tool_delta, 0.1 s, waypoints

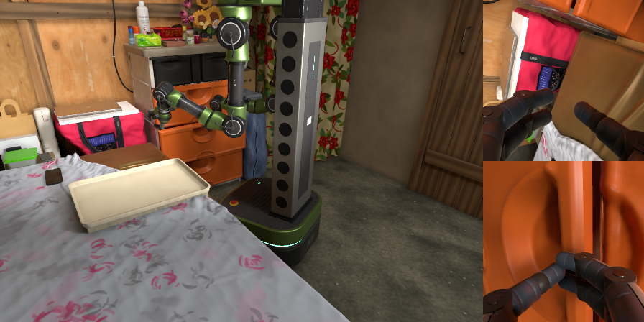R -230 664 2004, -49 54 69, -31 -84 44, 0, tips 0 -7 143, 12 1 145, -12 1 144. L -436 501 1582, -55 51 66, 45 85 -28, 20, tips 0 19 146, 12 -18 146, -12 -18 146. Base. Camera 1192, 0 41 91, 100 0 0

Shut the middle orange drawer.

R500506507500500500500t500500501i500501501m500503501 L501500500499500499501t500501499i500500500m500500500 B500500500
